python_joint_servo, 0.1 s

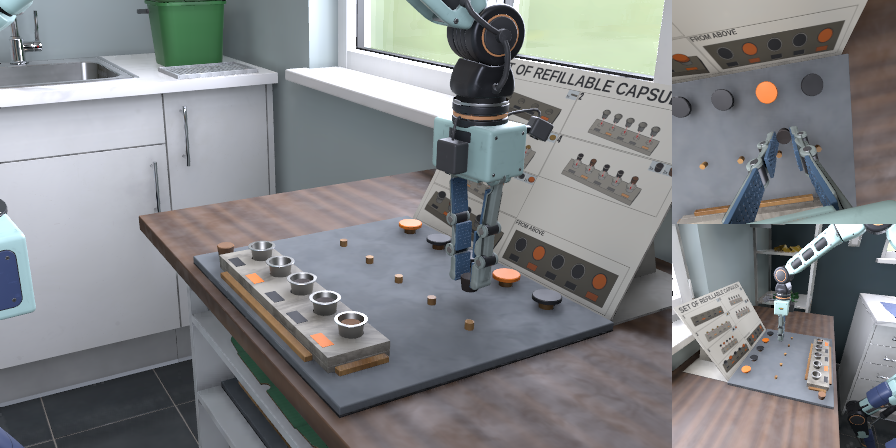R joints 20 50 3 80 -3 51 -16, 589 -185 59, 0 0 -100, -1 -100 0, 23. Torso joints 353. Camera -34 -797 424, 53 77 -34, 82 -57 0
arm.servo_j([0.353, 0.867, 0.052, 1.393, -0.051, 0.882, -0.280])
arm.gripper.move(0.023)
torso.move(0.353)

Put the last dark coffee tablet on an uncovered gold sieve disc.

arm.servo_j([0.336, 0.769, 0.054, 1.446, -0.047, 0.927, -0.263])
